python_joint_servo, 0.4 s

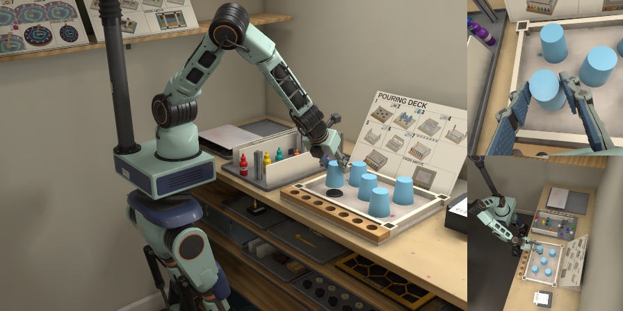R joints 86 40 41 122 47 18 -115, 456 -265 979, 62 19 -76, 29 -96 -1, 49. Torso joints 428. Base. Camera -719 -1345 1647, 54 76 -37, 80 -59 -4
arm.servo_j([1.499, 0.690, 0.716, 2.122, 0.816, 0.322, -2.011])
arm.gripper.move(0.049)
torso.move(0.428)
base.move(0.000, 0.000, 0.000)

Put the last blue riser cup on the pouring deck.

arm.servo_j([1.517, 0.767, 0.735, 2.123, 0.814, 0.249, -2.060])
arm.gripper.move(0.048)
